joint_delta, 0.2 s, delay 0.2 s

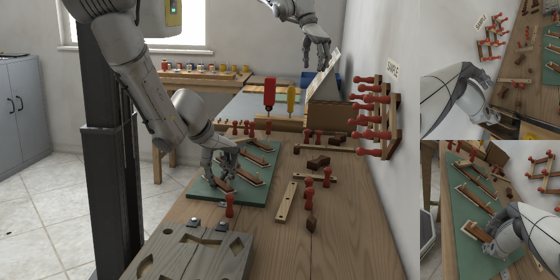R joints 20 82 -92 114 -57 -17 111, 309 -327 858, 1 0 -100, 74 67 1, 21, tips 15 29 134, 26 67 135, 7 66 135, -11 46 60. L joints 63 70 -78 123 65 -39 20, 581 187 1084, 0 0 -100, -58 82 0, 65, tips 12 -10 134, 26 -92 135, 7 -92 136, -11 -44 71. Torso joints 895. Camera 413 -1218 1275, -14 94 -33, 99 14 0

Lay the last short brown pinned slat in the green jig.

R542538464546523492489527t498487500i500515500m500514500r500498508 L533345454309756525081501t500500500i500500500m500500500r500500500 T501
